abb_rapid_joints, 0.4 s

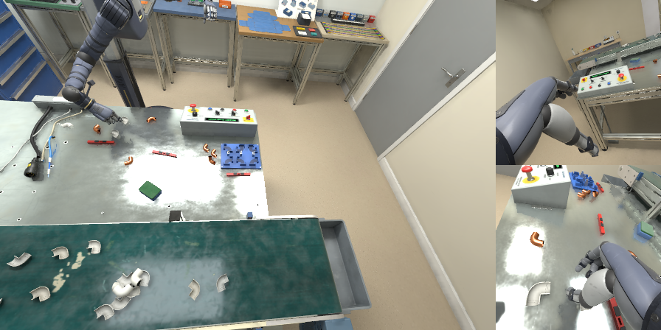R joints -45 1 86 98 85 -84 -47, 5 -540 86, 17 30 -94, 88 -48 0, 19, tips 15 23 124, 15 70 126, 6 44 74, -10 40 66, -22 39 60. L joints 41 57 -31 92 127 -71 -48, 503 221 327, -11 -57 -81, -37 78 -50, 96, tips 15 12 123, 21 -106 124, 4 -106 125, -13 -107 122, -28 -104 102. Torso joints 760. Base. Camera 572 -1462 1011, 15 54 -83, 99 -8 13
T_ROB_R: MoveAbsJ [-44.7,1.2,86.2,97.5,85.2,-84.0,-46.6], vmax, fine, tool0;
T_ROB_R: g_MoveTo 18.9;
T_ROB_R: Set_thumb [15.1,23.1,124.3];
T_ROB_R: Set_index [15.5,70.2,125.8];
T_ROB_R: Set_middle [6.5,43.8,74.3];
T_ROB_R: Set_ring [-9.9,40.2,66.3];
T_ROB_R: Set_little [-21.7,39.3,59.9];
T_ROB_L: MoveAbsJ [40.6,57.1,-31.0,92.1,127.5,-70.9,-48.0], vmax, fine, tool0;
T_ROB_L: g_MoveTo 96.0;
T_ROB_L: Set_thumb [15.1,12.0,123.1];
T_ROB_L: Set_index [21.1,-105.7,124.2];
T_ROB_L: Set_middle [4.0,-106.2,125.3];
T_ROB_L: Set_ring [-12.5,-106.9,121.5];
T_ROB_L: Set_little [-28.1,-104.4,102.2];
Set_torso [759.7];
Set_base [0.0,0.0,0.0];

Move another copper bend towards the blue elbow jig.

T_ROB_R: MoveAbsJ [-44.6,1.2,86.0,97.8,85.0,-83.9,-46.3], vmax, fine, tool0;
T_ROB_R: g_MoveTo 18.2;
T_ROB_R: Set_thumb [15.0,23.2,124.3];
T_ROB_R: Set_index [15.4,69.9,125.8];
T_ROB_R: Set_middle [6.6,43.1,74.2];
T_ROB_R: Set_ring [-9.9,40.5,65.5];
T_ROB_R: Set_little [-21.6,39.3,60.0];
T_ROB_L: MoveAbsJ [40.9,56.7,-31.2,91.5,127.3,-71.2,-48.1], vmax, fine, tool0;
T_ROB_L: Set_index [21.1,-105.6,124.2];
Set_base [-102.8,-0.6,0.9];
